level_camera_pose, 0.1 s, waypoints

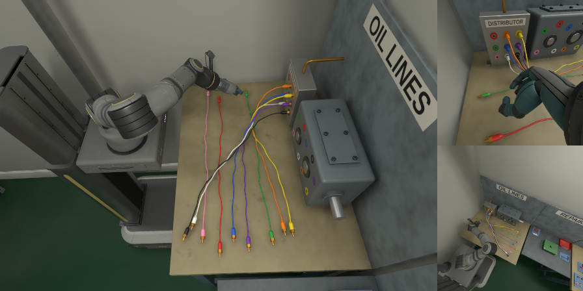R 8 698 703, 20 75 63, 83 21 -51, 11, tips 14 23 90, 14 57 91, 6 36 62. Base. Camera 810, -6 84 54, 100 7 0
R502674426520575563583521449011t500500500i500500500m500500500 B500500500

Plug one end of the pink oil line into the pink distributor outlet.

R493679431512578562593513466011m500500499
